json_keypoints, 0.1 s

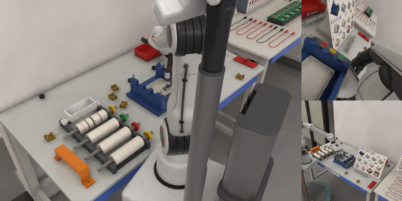R 277 -419 958, 1 -1 -100, -25 -97 0, 80, tips 21 15 177, 34 120 178, 9 112 178, -14 60 79, -31 59 72. Base. Camera -212 651 1762, 39 -67 -63, -86 -50 0
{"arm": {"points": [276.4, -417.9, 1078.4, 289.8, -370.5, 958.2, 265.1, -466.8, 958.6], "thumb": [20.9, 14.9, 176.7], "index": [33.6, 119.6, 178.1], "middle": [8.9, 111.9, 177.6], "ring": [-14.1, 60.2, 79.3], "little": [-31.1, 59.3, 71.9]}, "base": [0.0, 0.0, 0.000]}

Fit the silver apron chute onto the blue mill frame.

{"arm": {"points": [276.9, -417.1, 1057.8, 287.7, -377.4, 937.3, 266.3, -459.6, 938.3], "thumb": [23.9, 46.9, 172.7], "index": [32.4, 103.4, 177.0], "middle": [8.7, 96.5, 173.7], "ring": [-14.2, 60.4, 79.1], "little": [-30.3, 58.8, 72.3]}, "base": [0.1, 0.1, 0.000]}
